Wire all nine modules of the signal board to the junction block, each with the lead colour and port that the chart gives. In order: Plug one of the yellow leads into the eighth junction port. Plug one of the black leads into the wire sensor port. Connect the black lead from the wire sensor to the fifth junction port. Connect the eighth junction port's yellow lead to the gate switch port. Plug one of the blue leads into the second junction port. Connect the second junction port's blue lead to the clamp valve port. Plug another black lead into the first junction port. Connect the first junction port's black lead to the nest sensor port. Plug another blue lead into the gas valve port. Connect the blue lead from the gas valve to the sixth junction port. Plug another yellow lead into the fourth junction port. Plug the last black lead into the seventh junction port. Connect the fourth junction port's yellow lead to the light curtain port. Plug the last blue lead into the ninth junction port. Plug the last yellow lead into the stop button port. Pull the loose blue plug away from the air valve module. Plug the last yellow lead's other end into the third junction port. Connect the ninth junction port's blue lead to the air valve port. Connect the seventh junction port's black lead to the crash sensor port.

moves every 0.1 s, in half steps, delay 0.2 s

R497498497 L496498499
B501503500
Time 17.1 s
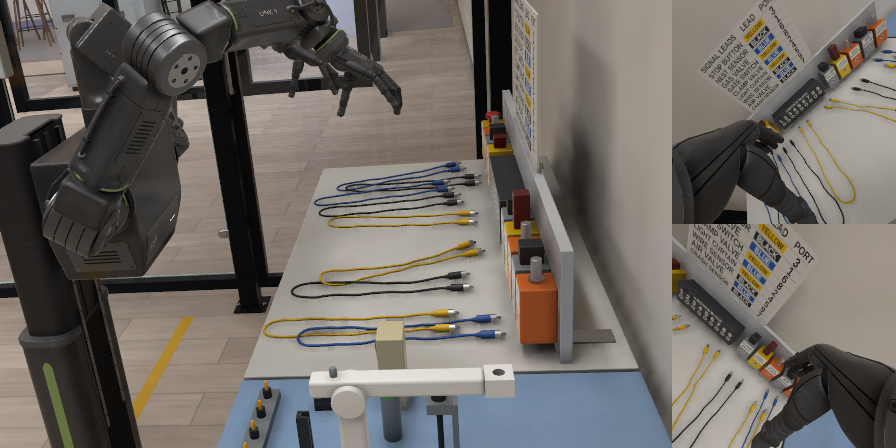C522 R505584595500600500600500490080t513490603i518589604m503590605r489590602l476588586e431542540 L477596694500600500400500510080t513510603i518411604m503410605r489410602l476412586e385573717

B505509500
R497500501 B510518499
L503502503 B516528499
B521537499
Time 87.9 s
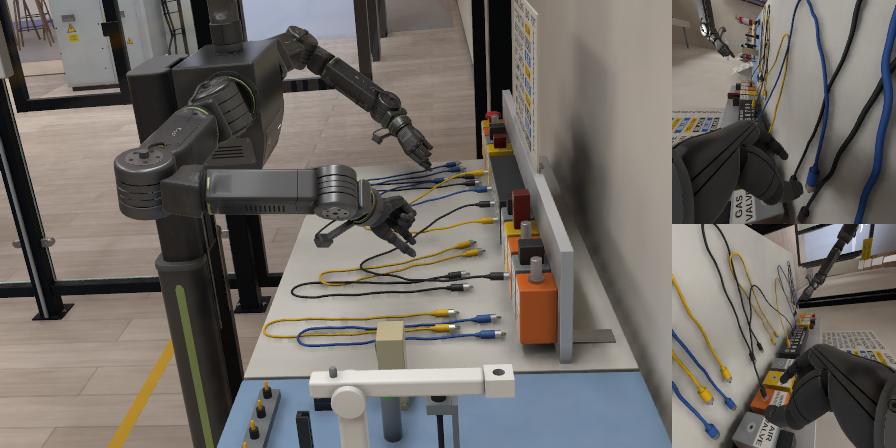C522 R517635557564576495511497599019t513517605i513562606m505537562r492534555l482532550e416591541 L545665749564577494506503600019t512483605i513439605m506463562r491466555l482467550e464587794

L502540498e535502488
L502544498t500494500i500505500e535510488
L502544500500502500500t500495500i500505500e529514489
L500538500t500495500i500505500e521514492
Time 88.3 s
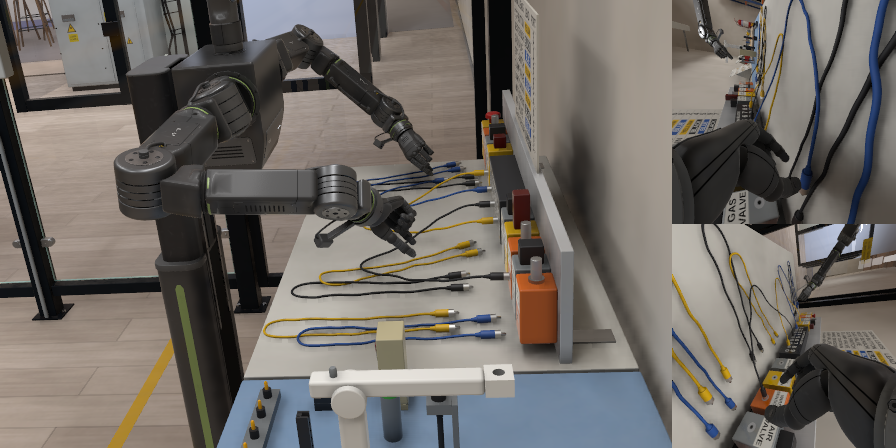C522 R517635557564576495511497599019t513517605i513562606m505537562r492534555l482532550e416591541 L545669749564576492508503600012t513478605i513443605m506463562r491466555l482467550e468586793

L498526498t500495500i500505500
Lt500495500i500505500
Lt500494500i501505500
Lt501494500i501505500
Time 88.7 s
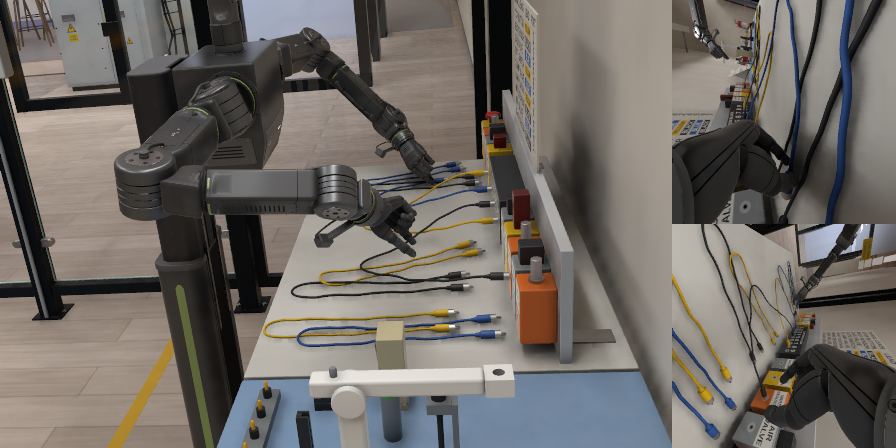C522 R517635557564576495511497599019t513517605i513562606m505537562r492534555l482532550e415591541 L546675749564577492509503600003t512472605i513449605m506463562r491466555l482467550e472589792

L500500500t501493500i501506500
Lt501497499i500504499
Lt501490497i501509497r500500499l500500499
Lt503483494i503516494m500500497r500500497l500500498
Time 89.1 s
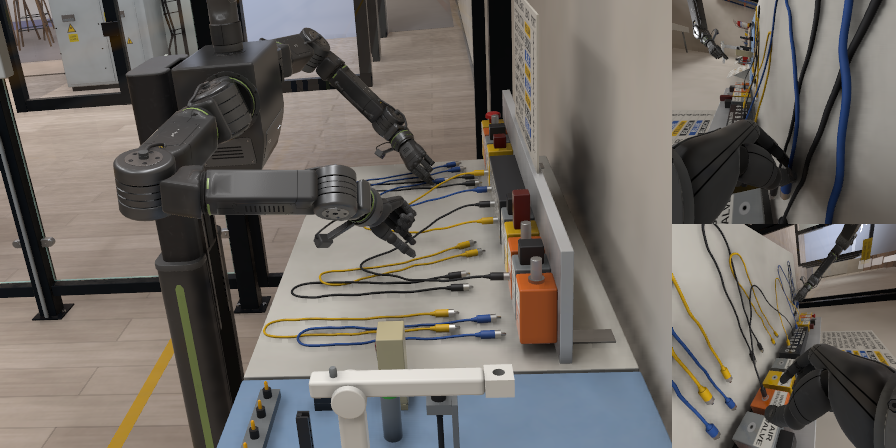C522 R517635557564576495511497599019t513517605i513562606m505537562r492534555l482532550e416591541 L546675748564576492509503600000t511468606i513452607m506463562r491466555l482467550e472589792

Lt503479493i503517493
Ll501500498
L496488502500504500500t502480493m500500497r500500498l501500498
L494466503500510500500t502480493r500500498
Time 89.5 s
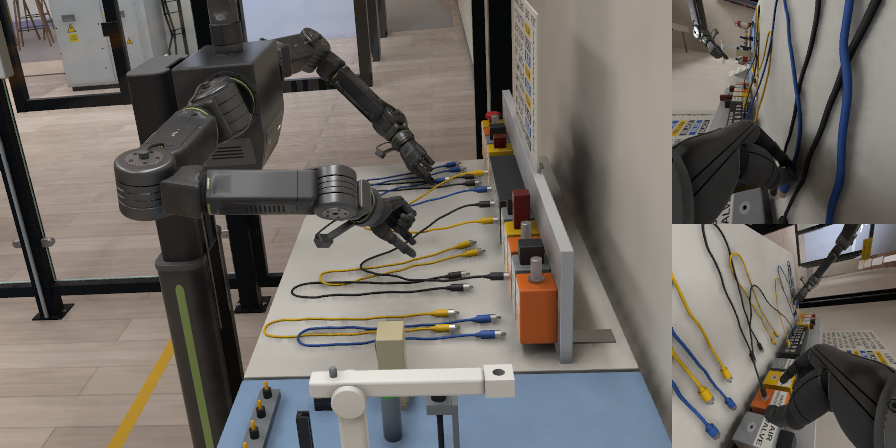C522 R517635557564576495511497599019t513517605i513562606m505537562r492534555l482532550e416591541 L546675748564576492509503600000t512468606i515455606m506463559r491466553l482467549e472589792

L494434501500516500500m500500497r500500498l500500498
L490408501500522500500t501484495i500512495m500500497r500500498l500500498
L490402485500528500500t501483495i501514495r500500498
L491412457502534500500t502482494i502516494m500500498r500500498l500500498
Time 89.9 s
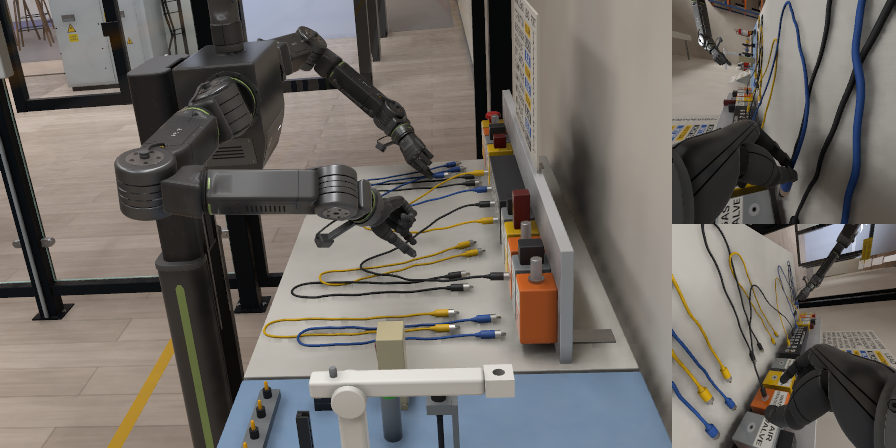C522 R517635557564576495511497599019t513517605i513562606m505537562r492534555l482532550e415591541 L545669748564576488514503599000t512468606i515455606m506463556r492466551l482467546e470588793

Re502500502 L493436420502536500500t503481494i504519493m500499498r500499498e518496496
Re502500502 L498462392500536502500l500499498e547496487
L498484371500534502500t502484494i502517493
L498494361498532500500t503485495i503516494r500499499
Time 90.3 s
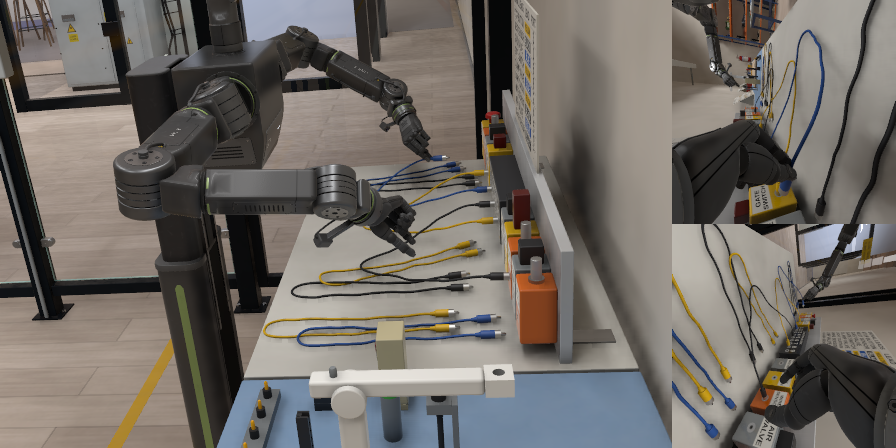C522 R517635557564576495512497599019t513517605i513562606m505537562r492534555l482532550e416591541 L544656740561576478532502595000t511466606i513453607m506463554r492466548l482467544e466586794

L498496359498532500500t503483494i504519493l500499499
L496498362498532498500t503482494i504521492r500499499
L498498361500532500500t503481494
L498498359500532500500r500499499
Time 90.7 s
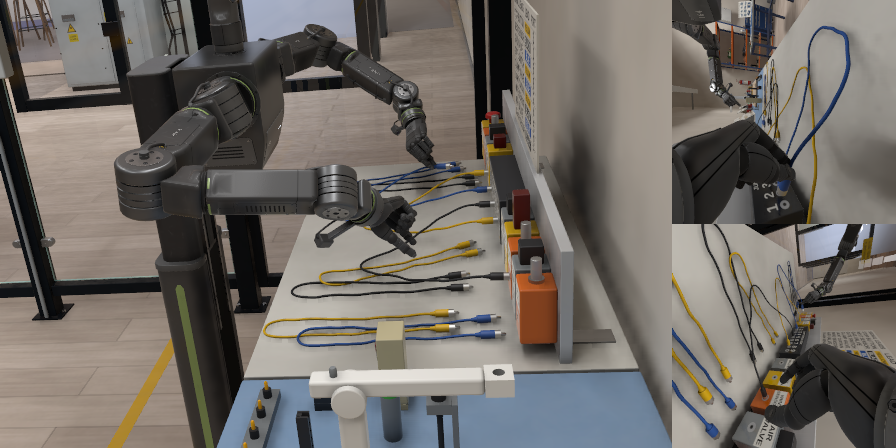C522 R517635557564576495511497599019t513517605i513562606m505537562r492534555l482532550e415591541 L544654718555577467549503587000t511465605i513451607m506462553r492465547l482465543e478586790

L498498359500532500500i504522492
L498498359498532500500e601498416
L497498362498528498500t503485495i504519493e593502411
L497498362t502487496i502515495m500501501r500500502l501500501e586494408
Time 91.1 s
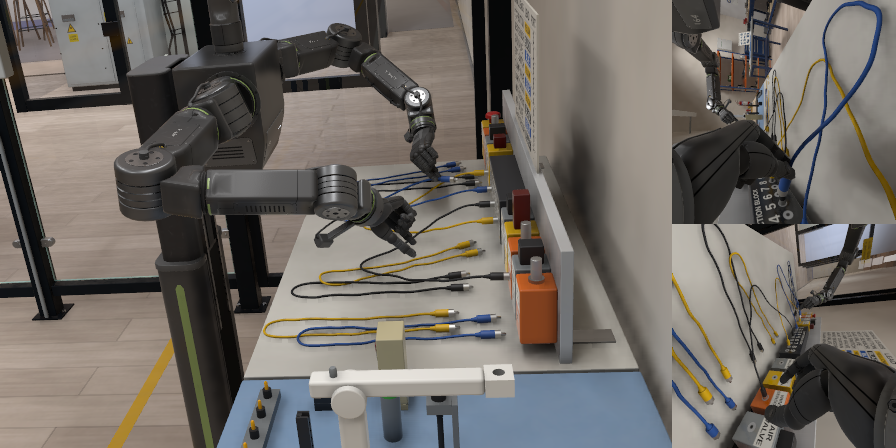C522 R517635557564576495512497599019t513517605i513562606m505537562r492534555l482532550e415591541 L544655695548577458564503577000t511464605i513452607m506461553r492464547l482465543e494586780

L496498360500506498500i503515495m500501502r500501502l501501502e576494405
L494498360500494500500e573490395
L494498360500488500500t502485495i503518494r500501501e566486390
L494496360498486500500t502484495i502519493e559478381
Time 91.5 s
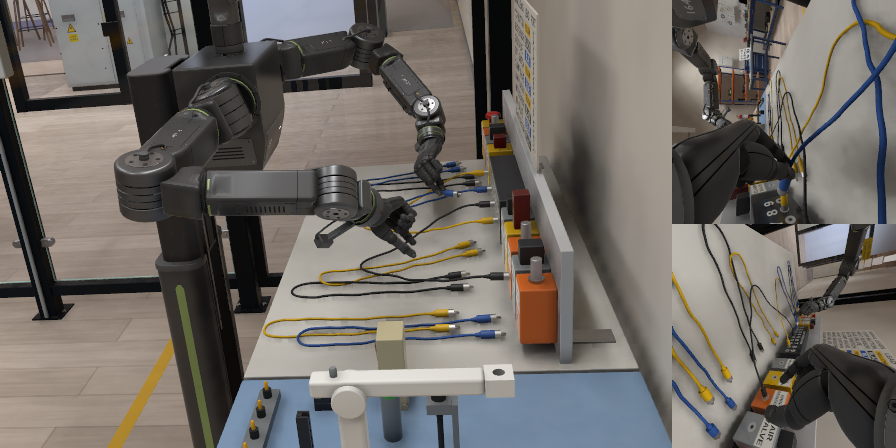C522 R517635557564577495512497599019t513517605i513562606m505537562r492534555l482532550e415592541 L544655671544577453571503571000t511465606i514451607m506462554r492465548l482466544e509585765

L494498360498486498500t502483494i502520492r499499500e554474369
L496498360498484498500t503481493i504521492m500500499r499499499l500499499e545472362
L496498362500484498500t501487496i501517494e534472357
L496496362500484498500i501516495m500501500r500500501l500500501
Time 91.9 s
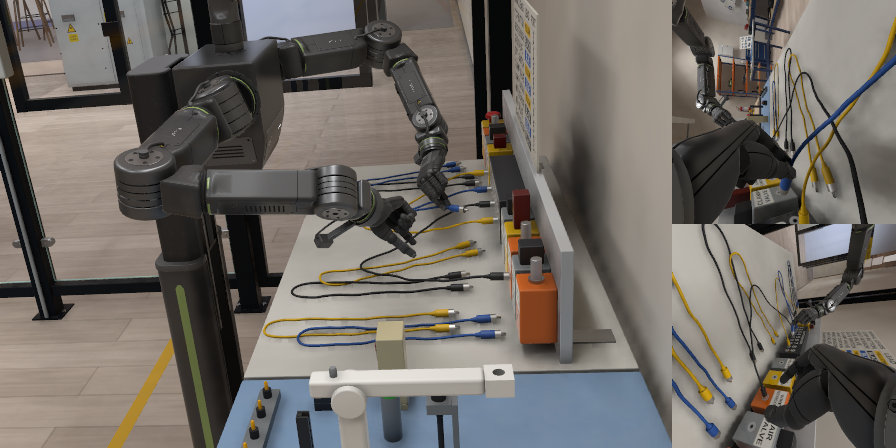C522 R517635557564576495512497599019t513517605i513562606m505537562r492534555l482532550e415591541 L543655648546577456566503575000t513464606i516451607m506462555r492465549l482466544e519582747

L496496362500484498500t502486495i503518494
L496498360500484498500t502484495i503519494m500500501r500500501l500500501
L498500377500480498500t502487496i502516495
L504506409500472498500
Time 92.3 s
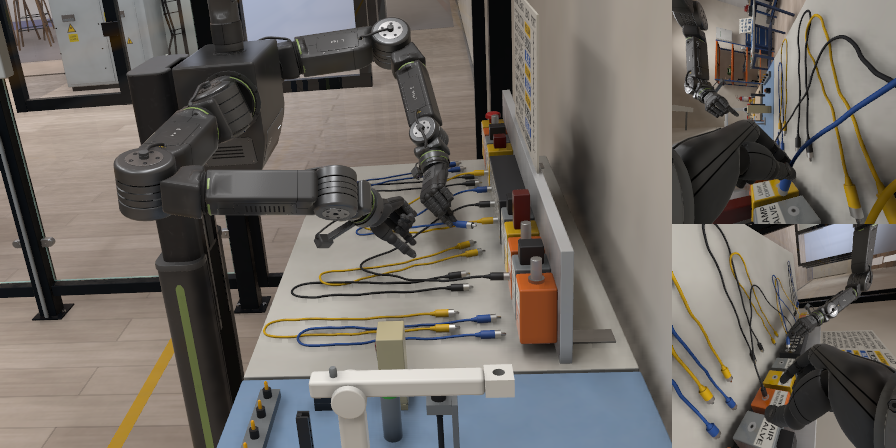C522 R517635557564576495512497599019t513517605i513562606m505537562r492534555l482532550e415591541 L543655625550577461559503581000t511465606i513452607m506463555r491465549l482466545e524578723

L511512451498464498500
L518518484498456498500e483484438
L521522506500452498500t502484495i503517494e487492455
L524524515500450498500t502482494i503518493e490502463
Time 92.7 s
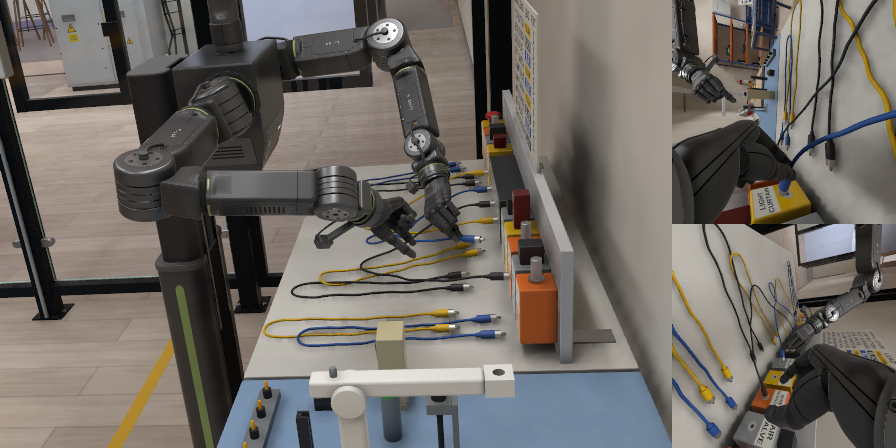C522 R517635557564576495512497599019t513517605i513562606m505537562r492534555l482532550e415591541 L544656610555577468546503589000t511466606i513453606m506463555r491464549l482465545e522575702

L522522518502454496500t503481494i504519493m500500499r500500499l500500499e491502471
L518520518502462498500t502484495i502516494e494506481
L514512515502472498500t501486496i501514495m500501500l501500500e496508486
L509506511m500501501r500500501e500510496
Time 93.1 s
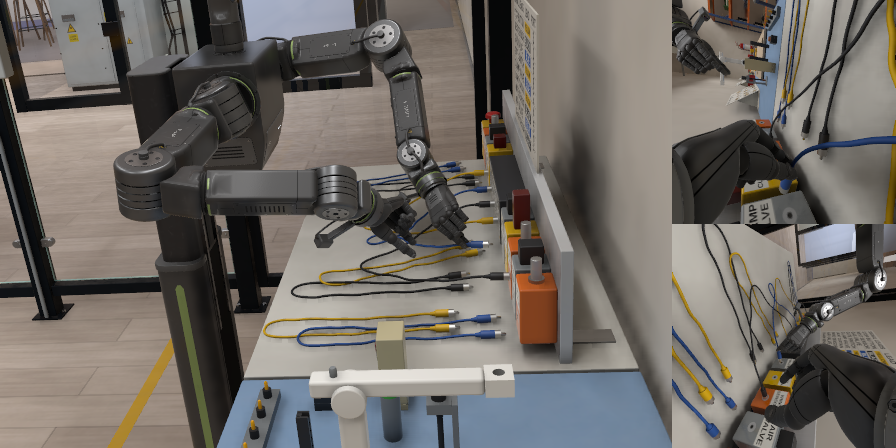C522 R517635557564576495511497599019t513517605i513562606m505537562r492534555l482532550e415591541 L547660612562577483522504598000t511466606i513453606m506462555r491464549l482465544e520575696

L505502508500490498500e500508500
Lt500488496i499513495e502512504
hold
hold
